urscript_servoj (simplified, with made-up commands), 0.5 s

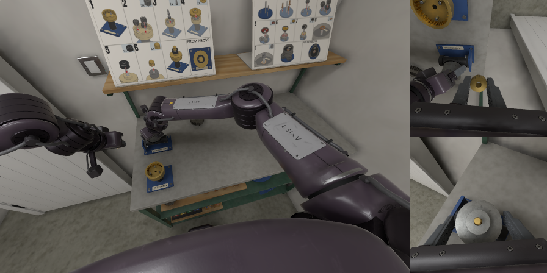R joints 89 -4 -108 62 -44 -12 -58, 624 154 960, 47 32 -82, 56 -83 0, 88. L joints 121 65 -117 129 -69 -17 151, 488 245 1080, 52 1 -85, 1 100 1, 28. Torso joints 792. Base. Head -12 51. Camera 131 -13 1497, 61 -13 -78, -21 -98 0
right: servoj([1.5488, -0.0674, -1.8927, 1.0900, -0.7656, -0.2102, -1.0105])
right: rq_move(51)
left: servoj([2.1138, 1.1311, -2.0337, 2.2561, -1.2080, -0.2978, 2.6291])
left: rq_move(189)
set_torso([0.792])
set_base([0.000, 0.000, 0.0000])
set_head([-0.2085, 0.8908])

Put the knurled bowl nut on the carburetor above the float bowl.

right: servoj([1.6831, 0.0767, -1.8283, 1.3451, -0.8842, -0.2284, -0.8939])
left: servoj([2.1088, 1.1024, -2.0264, 2.2272, -1.2135, -0.2696, 2.6433])
left: rq_move(217)
set_base([0.000, 0.000, -0.0001])
set_head([-0.2073, 0.8906])
